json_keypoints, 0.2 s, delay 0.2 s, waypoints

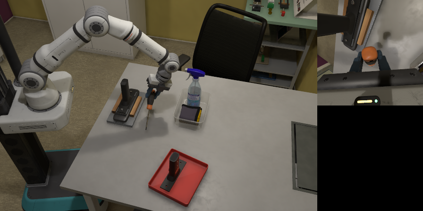R 577 8 145, -43 2 -90, 89 14 -43, 33. Base. Camera 551 -1079 1199, 4 69 -72, 100 -7 -1
{"arm": {"points": [629.0, 6.1, 253.0, 553.5, 4.3, 156.0, 600.9, 11.5, 133.5]}, "base": [0.0, 0.0, 0.000]}

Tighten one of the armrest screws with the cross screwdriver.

{"arm": {"points": [611.3, -81.3, 283.9, 534.1, -47.6, 195.1, 574.5, -25.3, 181.4]}}
